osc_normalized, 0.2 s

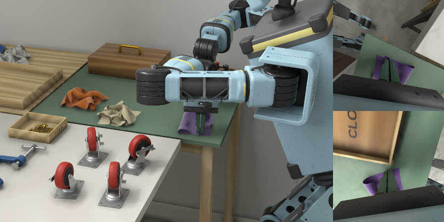R 385 -136 876, 0 0 -100, -95 -30 0, 1. L 330 74 878, 1 0 -100, 96 29 1, 2. Base. Camera -161 1634 1748, 33 -84 -44, -93 -37 1

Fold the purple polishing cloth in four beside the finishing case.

[-0.003, 0.000, -0.001, 0.000, 0.000, 0.000, 1.00, -0.004, -0.001, 0.001, 0.000, 0.006, 0.000, 1.00, 0.000, 0.000, 0.000]
